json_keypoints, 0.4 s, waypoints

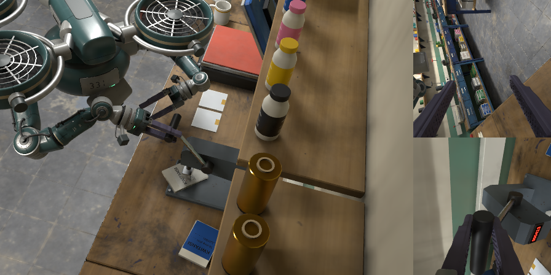R 395 123 349, 51 76 -39, -28 -28 -92, 26. L 130 160 167, -8 -92 -38, 3 37 -93, 80. Camera 1073 -298 1366, -49 39 -78, 51 85 11
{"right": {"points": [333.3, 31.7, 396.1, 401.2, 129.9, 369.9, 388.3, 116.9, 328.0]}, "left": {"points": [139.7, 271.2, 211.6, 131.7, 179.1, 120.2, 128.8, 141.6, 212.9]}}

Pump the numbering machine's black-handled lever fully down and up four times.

{"right": {"points": [299.6, -6.2, 312.2, 368.6, 92.4, 310.0, 367.1, 91.1, 290.1]}, "left": {"points": [139.7, 270.4, 211.2, 131.7, 178.1, 119.9, 128.8, 140.8, 212.6]}}
